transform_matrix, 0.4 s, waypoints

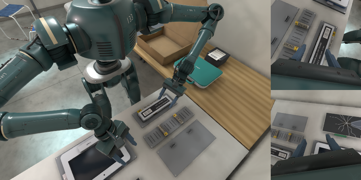R 455 -180 180, 52 23 -82, 42 -91 1, 66. L 336 140 81, 11 -55 -83, -98 -18 -2, 66. Base. Camera 564 -229 722, -48 35 -80, 58 82 1
right matrix: 0.743 0.418 0.522 0.455 0.346 -0.908 0.235 -0.180 0.572 0.006 -0.820 0.180; gripper: 0.066
left matrix: 0.139 -0.984 0.113 0.336 -0.816 -0.179 -0.550 0.140 0.561 -0.016 -0.828 0.081; gripper: 0.066
base: 0.000 0.000 0.000

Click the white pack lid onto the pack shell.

left matrix: 0.287 -0.934 0.212 0.382 -0.776 -0.357 -0.520 0.219 0.562 -0.015 -0.827 0.111
